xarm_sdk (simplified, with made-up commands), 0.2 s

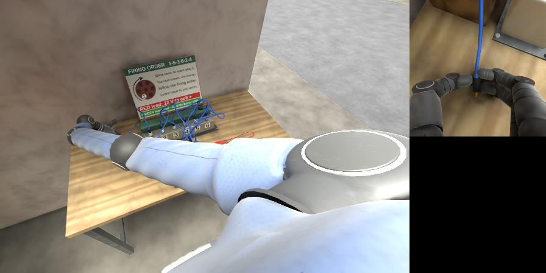R 987 -96 11, 1 -43 -90, -100 -5 1, 12, tips 0 -21 159, 15 9 161, -15 17 160. Base. Head -38 50. Camera 120 -50 899, 50 -40 -77, -62 -78 0
arm.set_servo_cartesian([986.7, -95.6, 11.2, 179.4, -25.5, -87.0])
arm.set_gripper_position(67)
arm.move_thumb(0.0, -21.3, 158.9)
arm.move_index(15.2, 9.3, 160.8)
arm.move_middle(-15.2, 17.2, 160.1)
base.move(0.0, 0.0, 0.0)
head.move(-38.3, 49.8)

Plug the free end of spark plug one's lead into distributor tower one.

arm.set_servo_cartesian([986.7, -95.7, 11.3, 179.4, -25.5, -87.0])
arm.set_gripper_position(52)
arm.move_thumb(0.0, -21.5, 158.6)
arm.move_index(15.2, 3.3, 159.8)
arm.move_middle(-15.2, 17.2, 160.8)
base.move(0.2, 0.0, 0.0)
